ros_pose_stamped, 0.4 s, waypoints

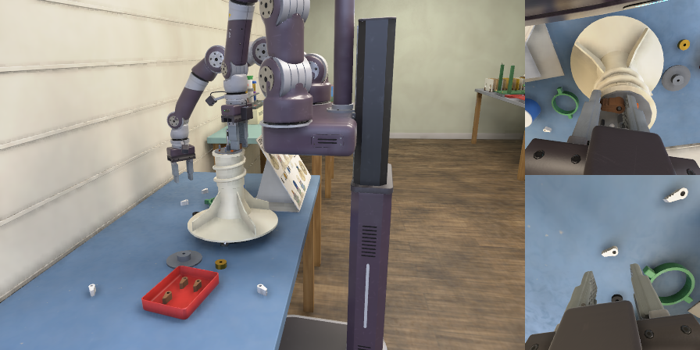R 546 -158 108, 0 0 -100, -66 -76 -1, 46. L 245 28 289, -1 1 -100, 30 95 1, 31. Base. Camera -159 1135 548, 28 -92 -29, -96 -28 -4
right_pose: {position: {x: 0.5463, y: -0.1583, z: 0.1082}, orientation: {x: -0.937, y: 0.350, z: -0.001, w: 0.002}}
right_gripper: {position: 0.0460}
left_pose: {position: {x: 0.2451, y: 0.0285, z: 0.2893}, orientation: {x: -0.151, y: -0.988, z: -0.004, w: 0.005}}
left_gripper: {position: 0.0308}
base: {forward: 0.0000, left: 0.0000, turn_left: 0.000}

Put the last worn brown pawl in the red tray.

right_pose: {position: {x: 0.5464, y: -0.1583, z: 0.1082}, orientation: {x: -0.937, y: 0.350, z: -0.002, w: 0.002}}
left_pose: {position: {x: 0.2463, y: 0.0291, z: 0.3045}, orientation: {x: -0.151, y: -0.989, z: -0.004, w: 0.004}}
left_gripper: {position: 0.0003}
